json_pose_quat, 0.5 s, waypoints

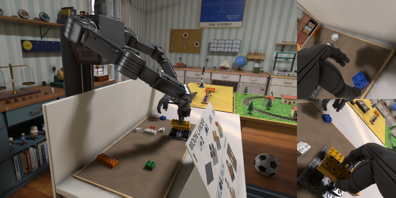R 518 21 102, -1 0 -100, -3 100 0, 26, tips 12 17 105, 20 56 105, 4 55 105, -9 35 47, -18 35 43. L 364 238 72, 0 0 -100, 41 91 0, 56, tips 12 -5 104, 20 -73 105, 6 -73 105, -9 -33 56, -18 -33 50. Base. Camera 644 -920 481, -30 91 -27, 95 32 3
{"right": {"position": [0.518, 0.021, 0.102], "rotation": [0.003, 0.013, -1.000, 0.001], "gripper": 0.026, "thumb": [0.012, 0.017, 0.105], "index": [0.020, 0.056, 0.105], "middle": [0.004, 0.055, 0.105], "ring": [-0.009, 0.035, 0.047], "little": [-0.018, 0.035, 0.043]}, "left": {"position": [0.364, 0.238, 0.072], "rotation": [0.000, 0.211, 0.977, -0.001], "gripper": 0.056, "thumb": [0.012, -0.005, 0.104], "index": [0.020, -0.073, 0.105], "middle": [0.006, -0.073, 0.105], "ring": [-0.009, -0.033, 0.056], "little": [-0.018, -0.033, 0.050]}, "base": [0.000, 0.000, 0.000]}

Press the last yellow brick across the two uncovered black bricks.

{"right": {"position": [0.518, 0.024, 0.066], "rotation": [0.001, 0.021, -1.000, 0.004], "gripper": 0.011, "thumb": [0.016, 0.047, 0.095], "index": [0.018, 0.041, 0.100], "middle": [0.004, 0.041, 0.099], "little": [-0.018, 0.034, 0.044]}, "left": {"middle": [0.006, -0.074, 0.105]}}
